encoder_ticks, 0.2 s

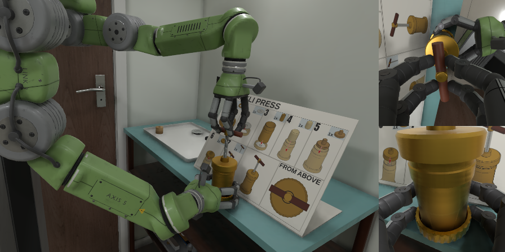R joints 3 -7 -10 75 -90 57 131, 462 -35 30, 70 69 -18, 70 -71 0, 52, tips 18 -32 146, 18 35 146, -18 42 146, -18 -39 146. L joints -32 -10 86 25 136 125 -162, 464 -36 202, 0 0 -100, -86 -51 -1, 9, tips 19 10 146, 18 -16 146, -18 -10 146, -18 15 146. Torso joints 839. Base. Camera 219 -666 411, 21 93 -29, 98 -20 5
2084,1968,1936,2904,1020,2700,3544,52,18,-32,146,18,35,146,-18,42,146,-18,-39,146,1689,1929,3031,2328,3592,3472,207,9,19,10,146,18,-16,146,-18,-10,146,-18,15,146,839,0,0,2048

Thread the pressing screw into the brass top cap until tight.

2086,1971,1934,2899,1022,2707,3537,37,18,1,134,19,-12,126,-17,-8,128,-17,9,128,1689,1931,3030,2327,3592,3471,206,13,19,11,146,18,-18,146,-18,-13,146,-18,16,146,839,0,0,2048
